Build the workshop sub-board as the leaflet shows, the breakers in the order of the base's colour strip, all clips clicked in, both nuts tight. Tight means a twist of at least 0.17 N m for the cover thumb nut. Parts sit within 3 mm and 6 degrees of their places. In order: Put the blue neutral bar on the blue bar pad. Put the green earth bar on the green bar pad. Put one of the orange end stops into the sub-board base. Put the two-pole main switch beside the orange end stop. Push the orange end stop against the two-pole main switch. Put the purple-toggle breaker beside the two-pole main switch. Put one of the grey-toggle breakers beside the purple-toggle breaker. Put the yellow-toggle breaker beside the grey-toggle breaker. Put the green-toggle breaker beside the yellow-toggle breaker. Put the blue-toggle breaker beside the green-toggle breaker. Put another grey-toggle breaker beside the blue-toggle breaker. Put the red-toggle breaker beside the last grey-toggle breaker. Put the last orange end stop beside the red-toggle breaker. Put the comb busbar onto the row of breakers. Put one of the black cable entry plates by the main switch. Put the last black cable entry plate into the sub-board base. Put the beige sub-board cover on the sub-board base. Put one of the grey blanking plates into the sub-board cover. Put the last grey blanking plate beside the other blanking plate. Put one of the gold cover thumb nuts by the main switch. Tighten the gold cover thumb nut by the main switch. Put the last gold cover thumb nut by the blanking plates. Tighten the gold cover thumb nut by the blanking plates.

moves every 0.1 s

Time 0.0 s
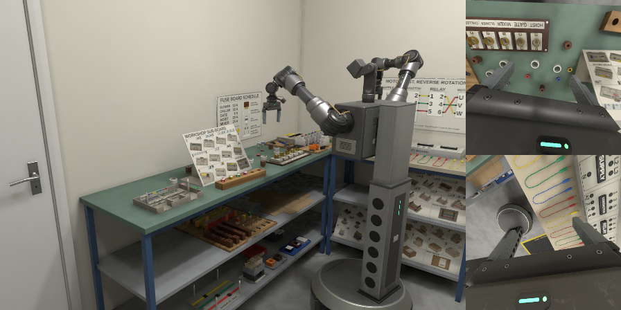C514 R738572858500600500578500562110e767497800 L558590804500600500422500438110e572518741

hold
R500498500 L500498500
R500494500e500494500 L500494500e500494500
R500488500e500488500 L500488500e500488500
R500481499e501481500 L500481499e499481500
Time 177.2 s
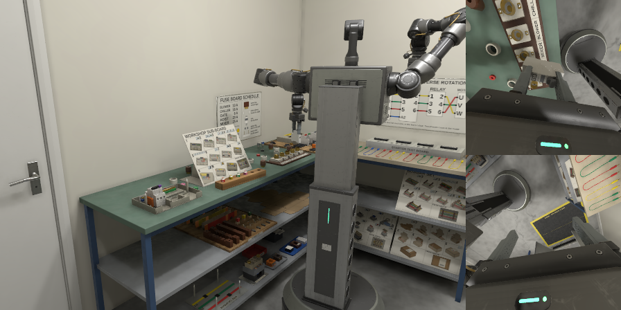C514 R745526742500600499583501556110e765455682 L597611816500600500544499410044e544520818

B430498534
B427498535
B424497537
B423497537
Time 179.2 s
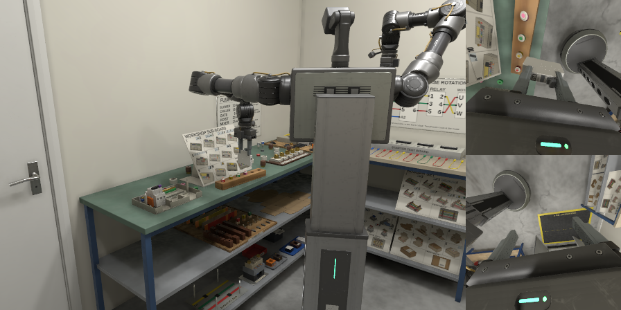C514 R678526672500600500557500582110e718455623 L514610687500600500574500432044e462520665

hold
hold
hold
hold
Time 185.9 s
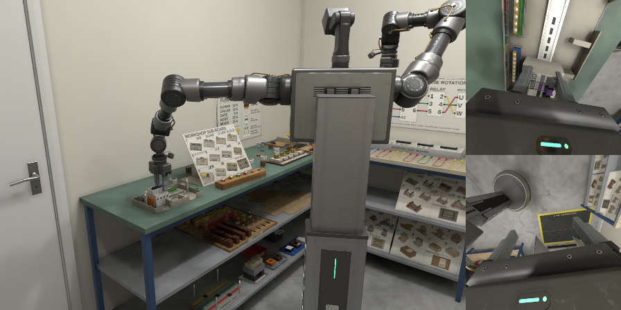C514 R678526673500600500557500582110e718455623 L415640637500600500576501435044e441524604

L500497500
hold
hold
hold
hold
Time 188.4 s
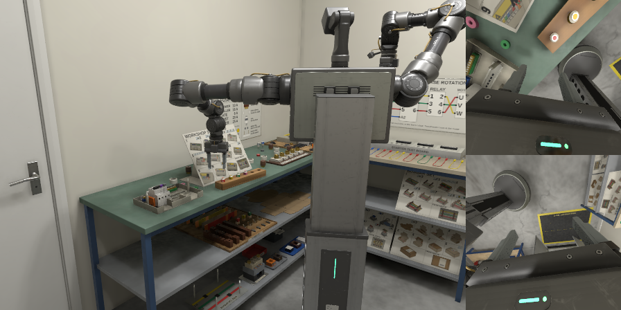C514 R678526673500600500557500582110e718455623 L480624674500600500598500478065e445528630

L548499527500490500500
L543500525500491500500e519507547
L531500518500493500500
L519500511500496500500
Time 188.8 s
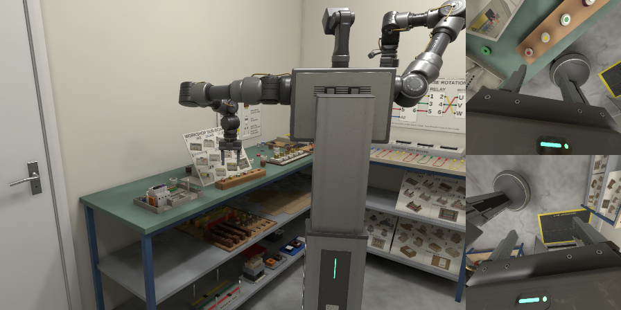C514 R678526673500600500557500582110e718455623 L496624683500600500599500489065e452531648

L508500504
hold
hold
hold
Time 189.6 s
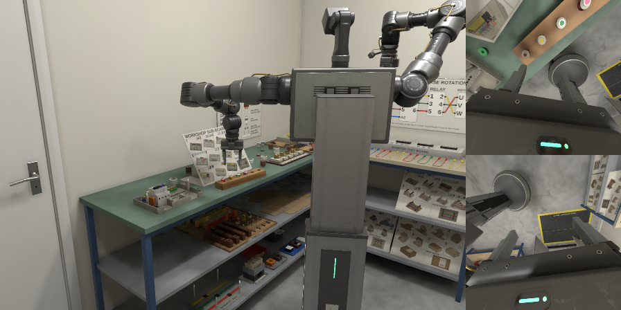C514 R678526673500600500557500582110e718455624 L497624685500600500599500490065e453532651

B518500493
B524500490
B529500488
B534499485
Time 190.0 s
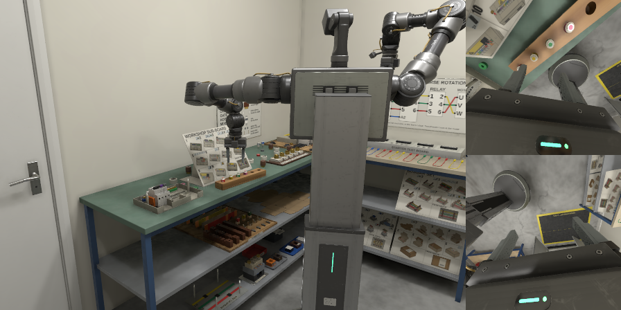C514 R683526681500600500559500581110e721455630 L502624698500600500599500487065e456532664

B540499482
B546499481
B551499481
L502501503 B555499478
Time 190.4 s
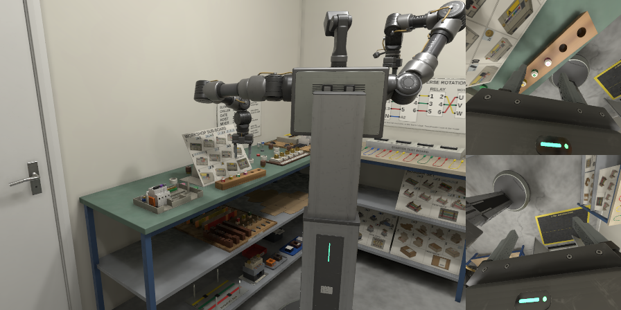C514 R692526695500600500564500577110e726455641 L513624722500600500598500481065e464532689

B558499476
L501500501 B563498474
R501500499 B567498472
B569498472
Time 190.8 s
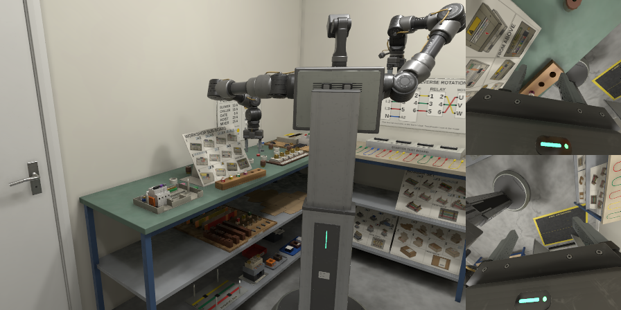C514 R706526713500600500570500572110e736455656 L529624755500600500596500473065e478532725

B571498472
B573498470
B575498469
B577498469
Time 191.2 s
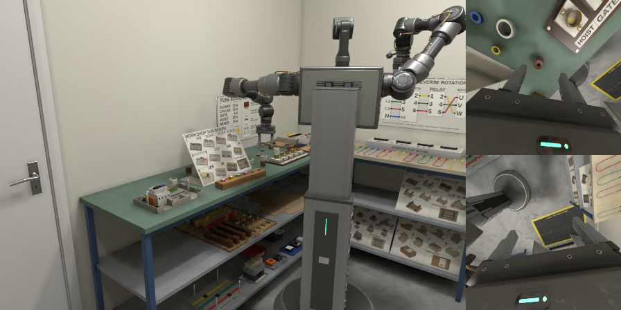C514 R723526734500600500576500565110e748455674 L551624790500600500594500465065e497532764

B578498468
B578497467
B577497467
B577498469
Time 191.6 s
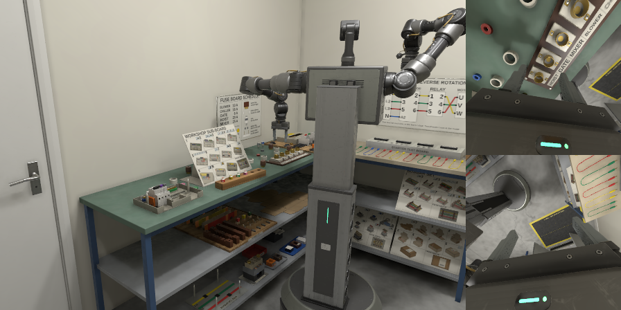C514 R744526753500600500582500558110e762455690 L578624826500600500590500456065e522532805

B576498472
B574498470
B571498469
B569498472
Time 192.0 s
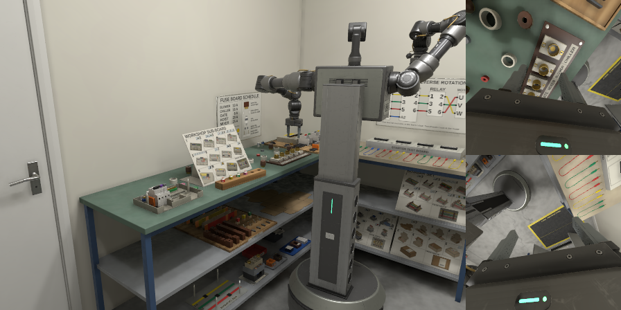C514 R764526770500600500586500551110e778455706 L605624856500600500586500449065e548532841

B566498473
B562498475
B559498476
B555498478
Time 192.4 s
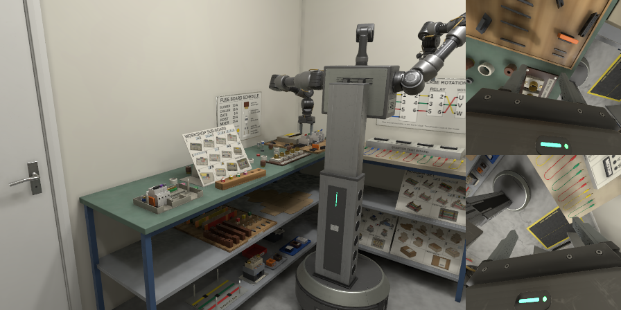C514 R783526782500600500590500544110e792455718 L631624880500600500582500442065e573532870

B550499481
B546499483
B541499484
B534499485
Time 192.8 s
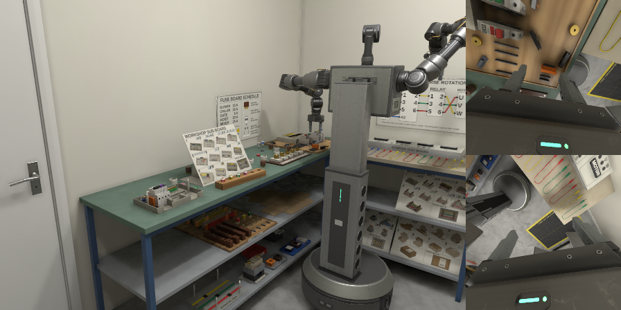C514 R797526790500600500592501539110e803455726 L650624896500600500578500438065e593532890

R499499498 L498499498 B529499489
L498499498 B523499491
B518499494
B512499496
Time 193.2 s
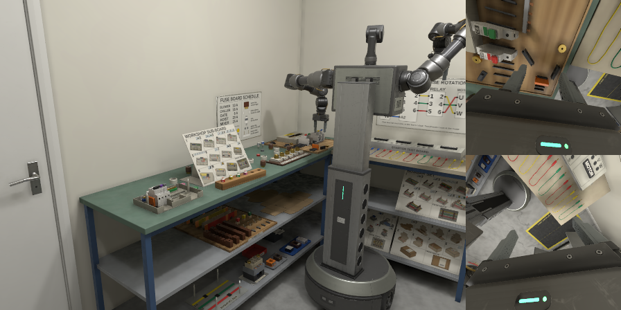C514 R804526794500600500593501537110e809455730 L659624903500600500577500436065e603532900

hold
hold
hold
hold
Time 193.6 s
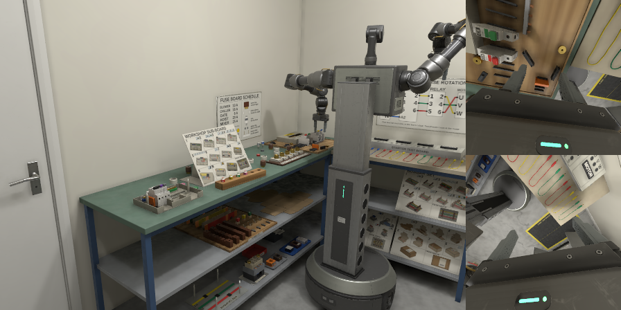C514 R804526794500600500593500537110e810455731 L659624904500600500577500436065e604532900

hold
hold
hold
hold
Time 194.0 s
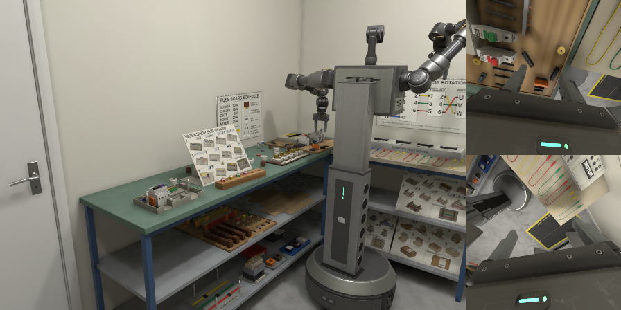C514 R804526794500600500593500537110e810455731 L660624904500600500577500436065e605532901

hold
L499499508 B500500500
L500500518
L500500534
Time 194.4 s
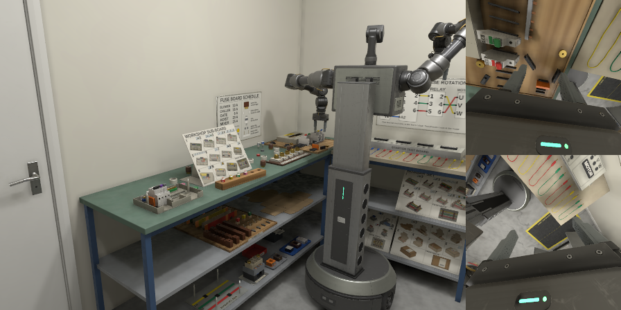C514 R804526793500600500593500537110e810455731 L660624908500600500577500436065e605532901

L500500546
L499500554
L499500554
L498500555
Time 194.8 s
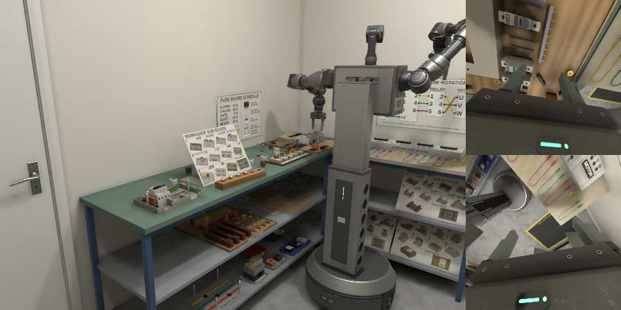C514 R804526794500600500593500537110e810455731 L660624929500600500577500436065e609532903

L499499555
L499500555
L500500555
L500500552
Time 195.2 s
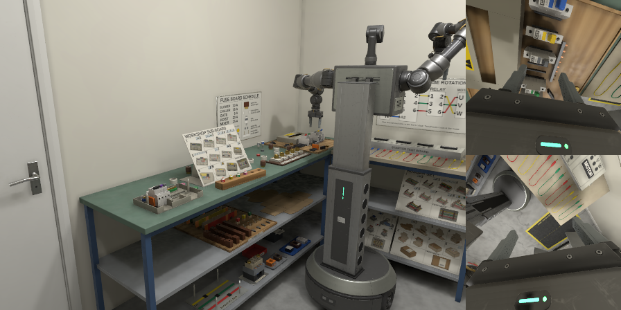C514 R804526794500600500593500537110e810455731 L659624950500600499577499436065e621533907

L500500546
L499500533
L499500521
L499499509
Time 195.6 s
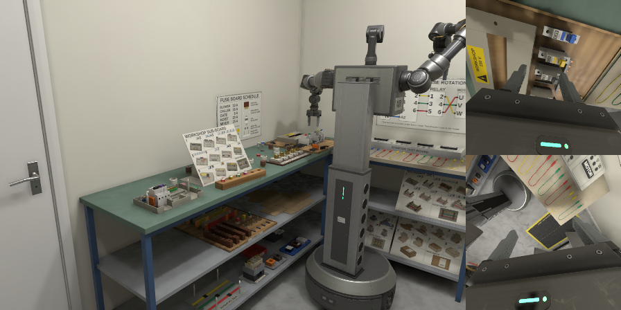C514 R804526794500600500593500537110e810455731 L659624962500600500577500436065e634534911

L500499503
hold
hold
hold
L505504499
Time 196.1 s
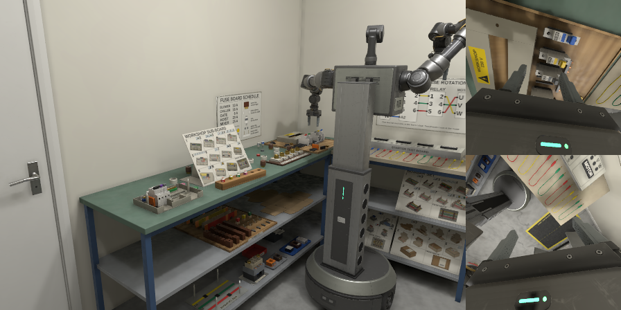C514 R804526794500600500593500537110e810455731 L659624963500600500577500436065e635534911

L511507498
L518512496
L521515495
L516516497500501500500
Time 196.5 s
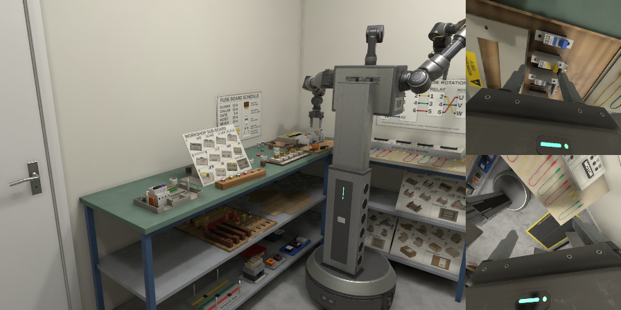C514 R804526794500600500593500537110e810455731 L665628961500600500577500436065e640537911

L507512499
L501507500
hold
hold
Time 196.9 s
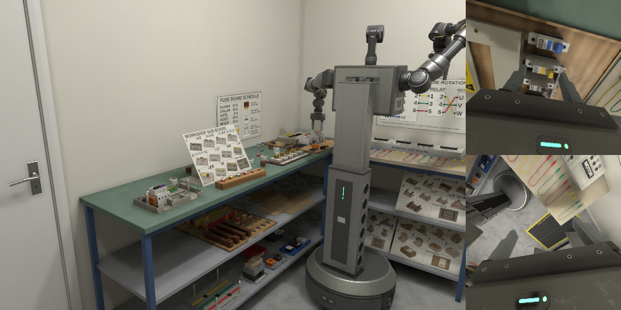C514 R804526794500600500593500537110e810455731 L667632961500600500576500435065e642539911

hold
hold
L500505500
L500510500
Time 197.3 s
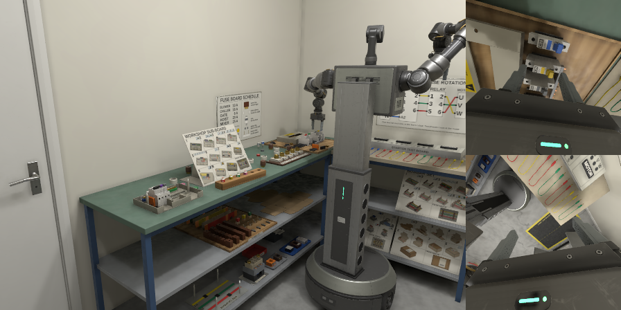C514 R804526794500600500593500537110e810455731 L667632961500600500576500435065e642539911

L499515500
L500516500
L500515500
L500511499
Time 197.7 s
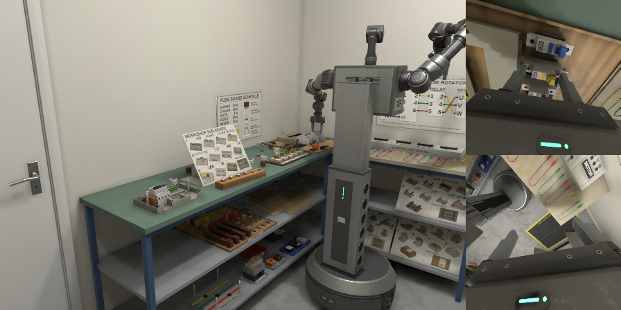C514 R804526794500600500593500537110e810455731 L667638961500600500576500435065e645543910

hold
L500501500
hold
L500500500500500500460
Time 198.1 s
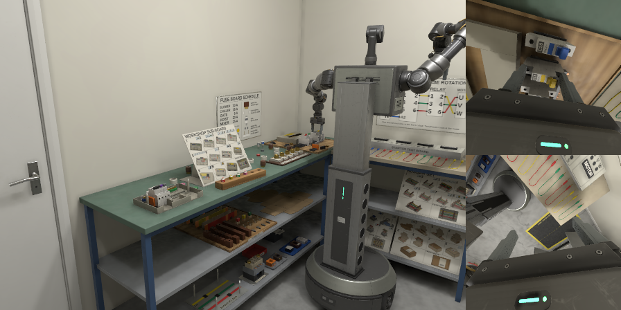C514 R804526794500600500593500537110e810455731 L667639961500600500576500435065e645544910

L500500500500500500460
L500500500500500500460
L500500500500500500460
L500500500500500500490
L500500500500500500490
L500500500500500500490
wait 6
L499500500
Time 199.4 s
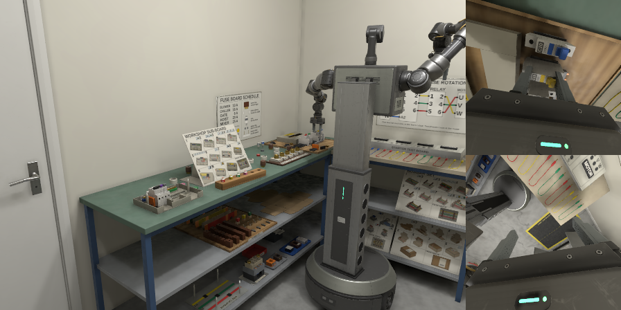C514 R804526794500600500593500537110e810455731 L667640961500600500576500435044e646544910

hold
hold
L500493500
L500484500
L500469500500499499500
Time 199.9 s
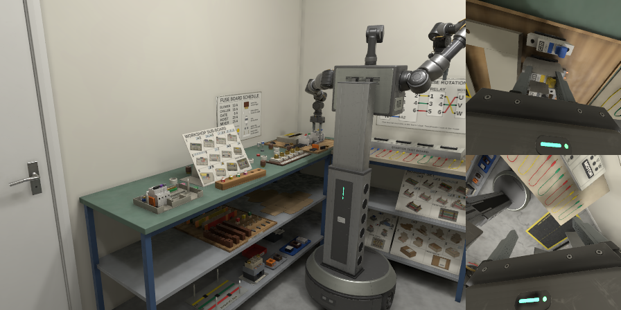C514 R804526794500600500593500537110e810455731 L667636961500600500576500435044e644542910

L500457499
L500448499e483466503
L501446497500501500500e486461503
L502455484500505500500e476462500
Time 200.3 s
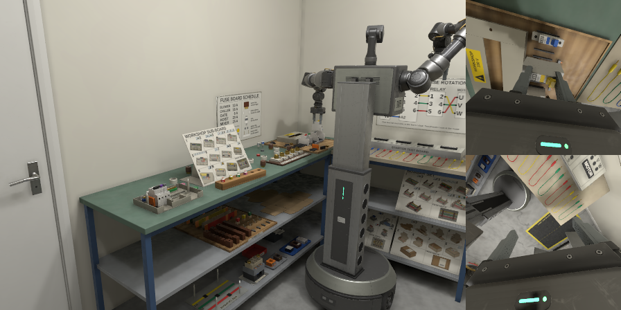C514 R804526794500600500593500537110e810455731 L667616961501600500576500435044e637530911

Re501500500 L505469468500509500500e469468495
L506485453500512501500e465481493
L508494446499514500500e469491493
L508499443499515500500e473497493
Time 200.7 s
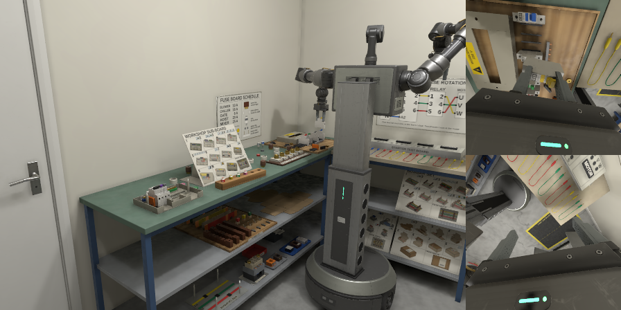C514 R804526794500600500593500537110e810455731 L669610942500600501564500423044e625521909

L509500444499515499500
L509501444499515500500
L509500444499515500500
L509500444499515500500
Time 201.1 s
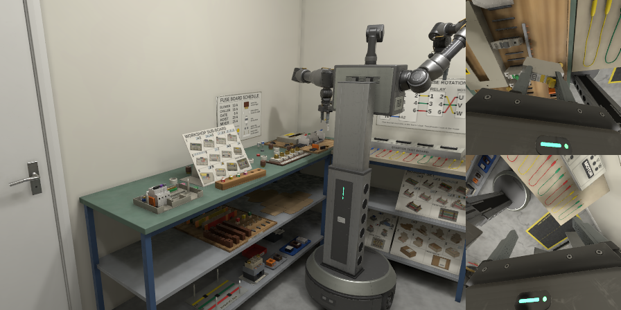C514 R804526794500600500593500537110e810454731 L672610921500600501548500412044e618521907

L509500444499515500500
L508500449499514500500e506498501
L507500456499512500500e508491503
L506500468500508500500e510493503
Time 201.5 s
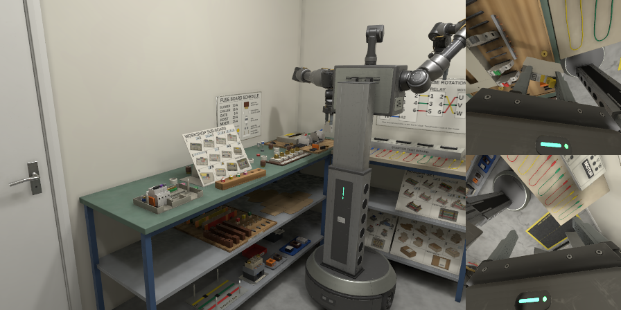C514 R804526794500600500593500537110e810455731 L675610903500600500533500406044e619520907

L504500480500505500500e508497502
L502500490e504500501
Le502500500
hold
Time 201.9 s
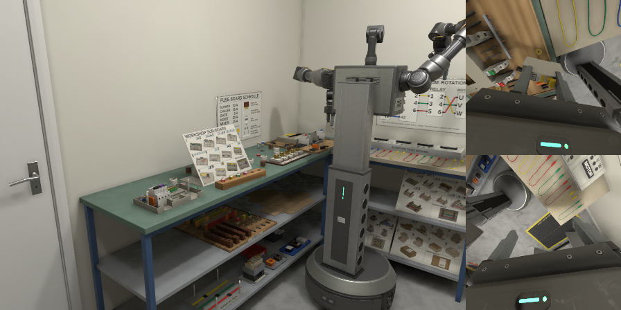C514 R804526794500600500593500537110e810455731 L676610898500600500529500404044e621519908

hold
hold
B499500500
B495500502
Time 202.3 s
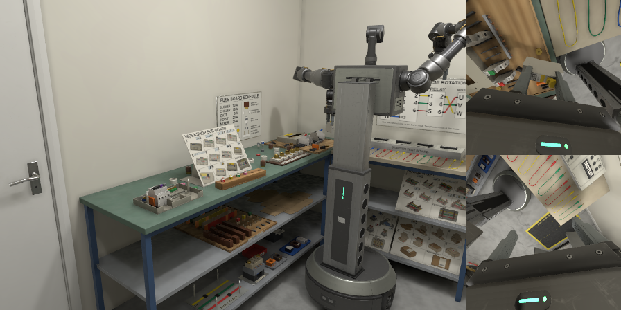C514 R804526794500600500593500537110e810455731 L676610898500600500529500404044e621519908

B489500504
B482500507
B476500509
B470500512
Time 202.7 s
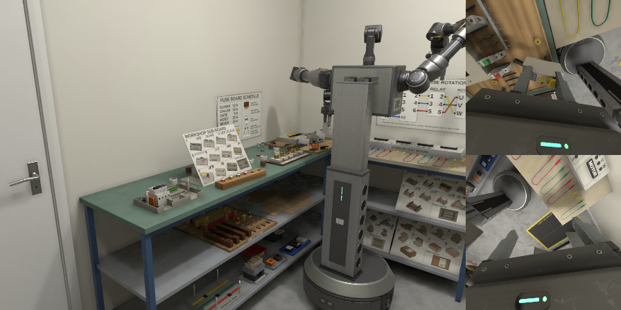C514 R798526791500600500592501539110e806455728 L667611892500600500531500405044e613519901

L498499498 B465500513
B459499516
B454499518
B448499520
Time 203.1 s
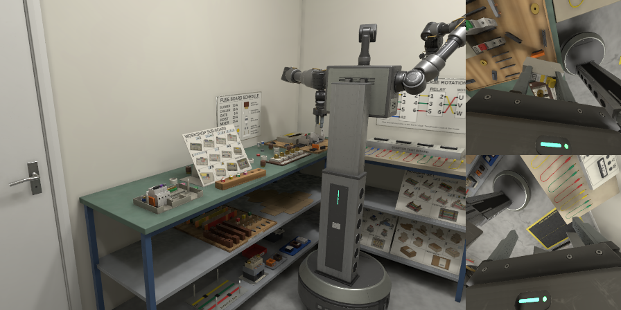C514 R785526783500600499590501543110e797455722 L649611878500600500536500407044e596519886

B444499520
B440499523
B436499525
B433498526
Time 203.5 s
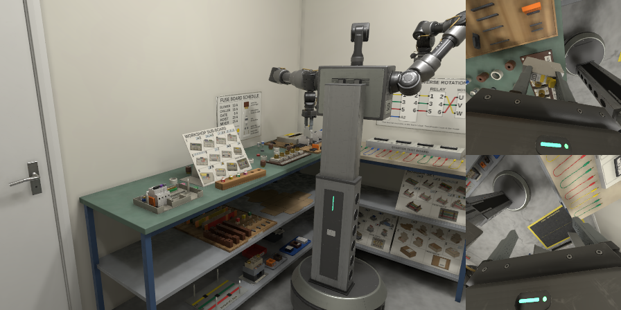C514 R767526770500600500587500549110e783455710 L625611856500600500542500409044e572519861

B431498528
R500500500 B428498528
B425498528
B424498529
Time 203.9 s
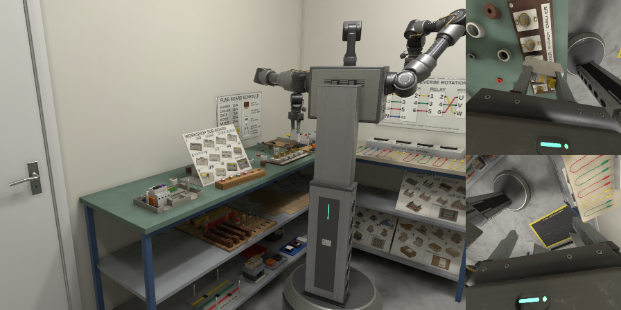C514 R746526755500600499583500556110e767455696 L598611828500600500549500413044e545519829

B423498530
L500499499 B422498530
B422498531
R500500500 B422498530
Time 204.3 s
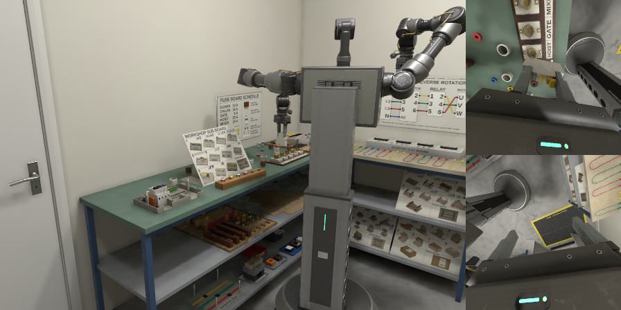C514 R725526735500600500577500563110e752455679 L571611795500600500557500418044e519519792

B424498530
B425498529
B427498529
B430498527
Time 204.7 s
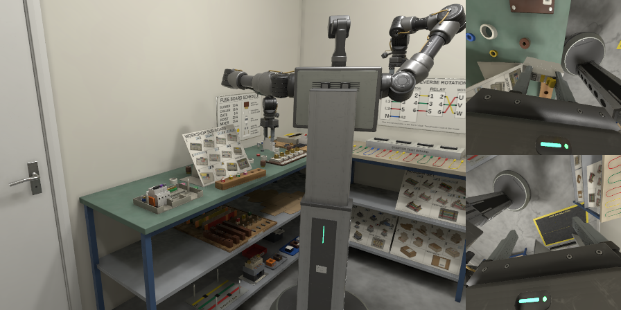C514 R707526715500600500572500570110e738455661 L549610761500600500563500423044e497519754

B432498526
B435498524
B440498523
B444498522
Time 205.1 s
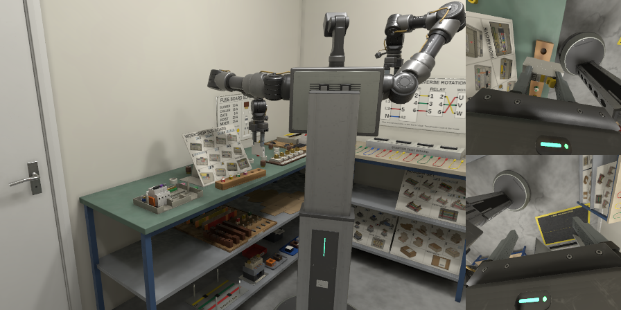C514 R693526696500600500566500575110e728455645 L531610731500600500569500428044e480519719

B449499519
R502501501 L502500502 B453499516
B458499515
B464499514
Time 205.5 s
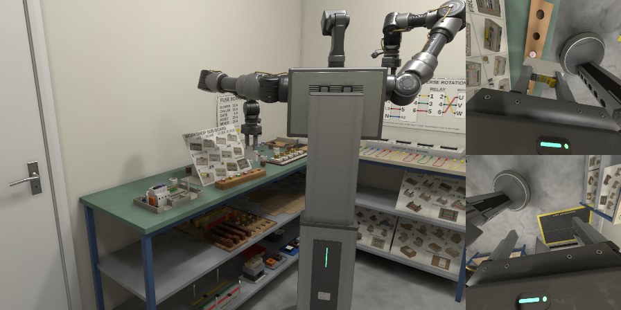C514 R684526682500600500563500578110e721455632 L521610709500600500572500431044e470519693

B469499511
B475499509
B481499507
B487499504
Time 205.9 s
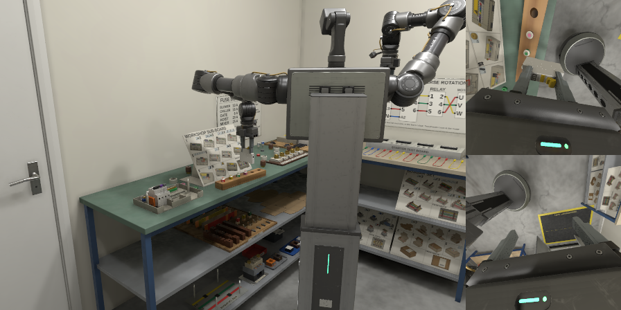C514 R680526675500600500561500580110e718455625 L516610698500600501574500433044e464519679

B493500502
hold
hold
hold
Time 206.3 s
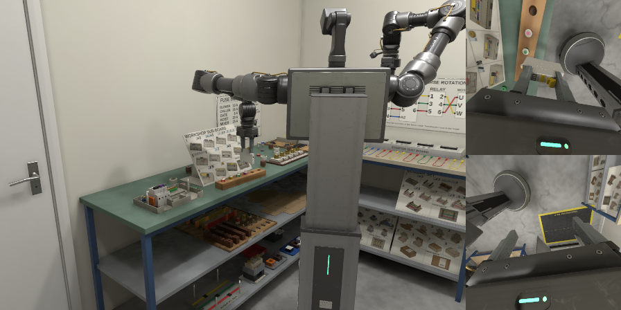C514 R680526674500600500561500579110e718455623 L517610697500600500574500433044e464519677

hold
hold
hold
hold
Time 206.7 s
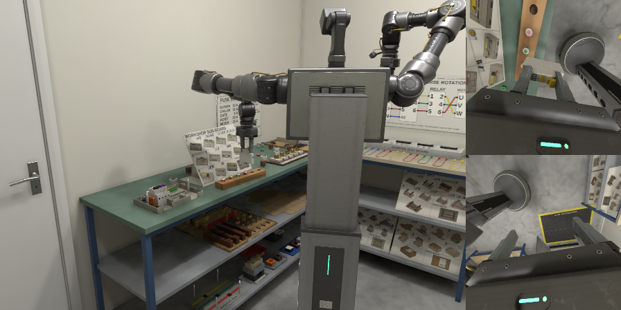C514 R680526674500600500560500580110e718455623 L516610697500600500574500433044e464519677

hold
L499500500
L492500495
L481499489
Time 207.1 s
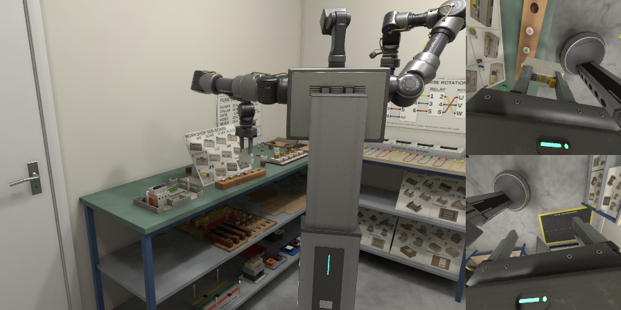C514 R680526675500600500560500580110e718455623 L514611696500600500574500433044e463519675

L467499481
L455499475
L449500472
L447500471
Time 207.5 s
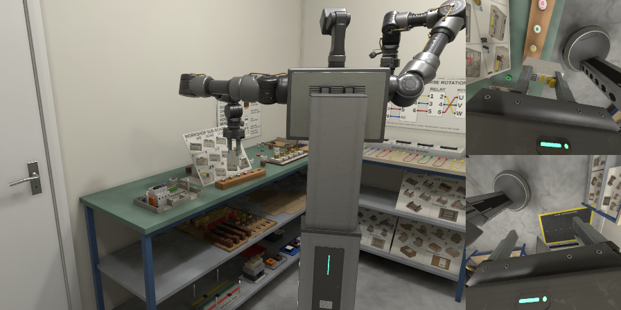C514 R680526674500600500560500580110e718455623 L497610687501600500574500433044e451522658

L447500471
L448499471500499501500
L450499472
L449500472e489506440
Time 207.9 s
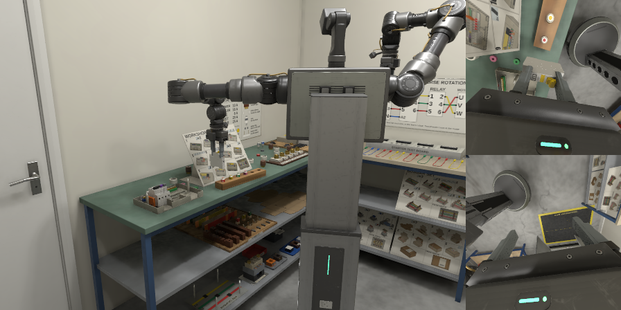C514 R680526674500600500560500580110e718455623 L476610676500600501575500434044e442527632

L448500471499500500500e493496446
L447500471e496487450
L448499472e500481456
L448500472e502474463
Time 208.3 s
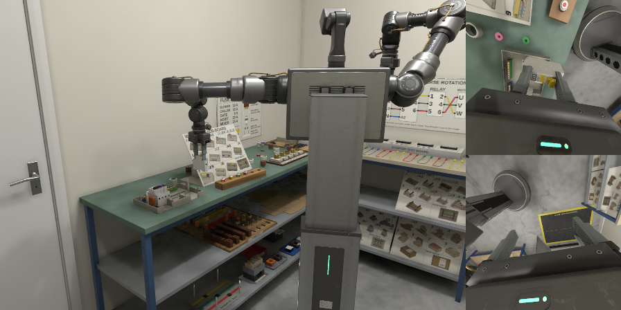C514 R680526674500600500560500580110e718455623 L456611665501600500575499434044e440524612

L448499472500499501500e503471468
L448499472e504478473
L448499472
L448500472
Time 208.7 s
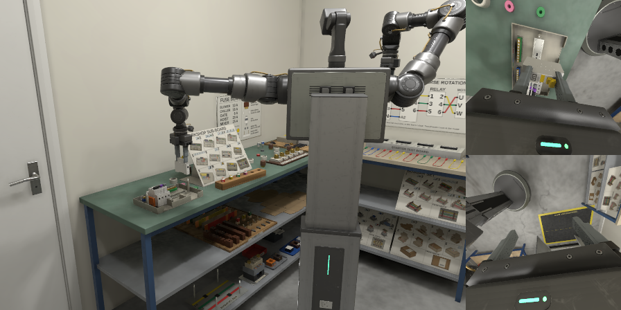C514 R680526674500600500560500580110e718455623 L435610654500600500575500434044e442515601

L451500473
L457500476
L468499482
L480499489
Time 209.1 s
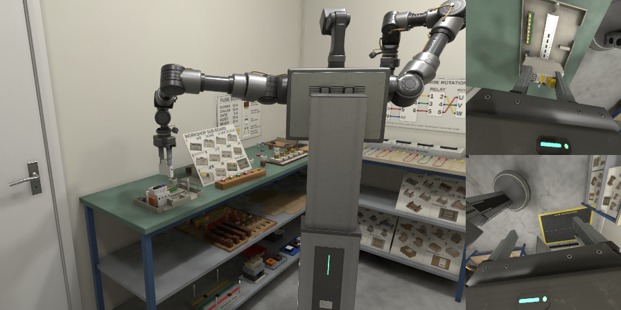C514 R680526674500600500560500580110e717455623 L419610645500600500575500434044e443513597

L491499495
hold
hold
L500500500
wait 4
L501499500
hold
